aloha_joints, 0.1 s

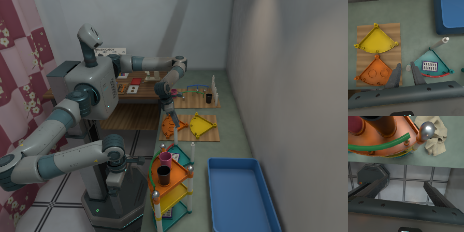R joints 82 96 -71 117 95 -99 22, 384 -581 255, 0 0 -100, 0 -100 0, 128. L joints 87 15 -90 120 70 -98 114, 518 -2 181, 31 6 -95, 18 -98 0, 34. Torso joints 755. Base. Camera 668 -1092 1031, -12 80 -59, 99 14 -2
[1.515, 0.267, -1.573, 2.101, 1.224, -1.714, 1.988, 0.26, 1.426, 1.671, -1.246, 2.038, 1.664, -1.726, 0.377, 1.00, 0.755, 0.000, 0.000, 0.000]

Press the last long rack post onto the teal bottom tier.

[1.572, 0.427, -1.558, 2.161, 1.259, -1.686, 1.893, 0.26, 1.434, 1.667, -1.234, 2.037, 1.671, -1.744, 0.381, 1.00, 0.749, 0.000, 0.000, 0.000]
